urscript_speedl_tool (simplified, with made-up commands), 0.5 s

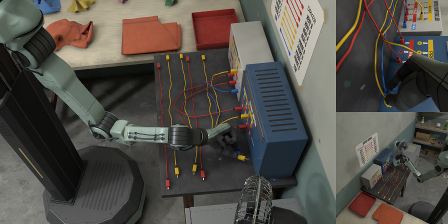R 166 1173 677, 67 64 -37, 48 1 88, 1, tips 16 41 149, 24 68 151, 8 54 76, -14 52 67. Base. Camera 1222, -6 80 60, 100 7 0

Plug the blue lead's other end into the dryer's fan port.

speedl(in_tool([-0.004, 0.023, 0.001, -0.53, -0.01, -0.43]), a=5)
rq_move(255)
set_thumb([0.000, 0.000, 0.000])
set_index([0.000, 0.000, 0.000])
set_middle([0.000, 0.000, 0.000])
set_ring([0.000, 0.000, 0.000])
set_base([0.000, 0.000, 0.000])
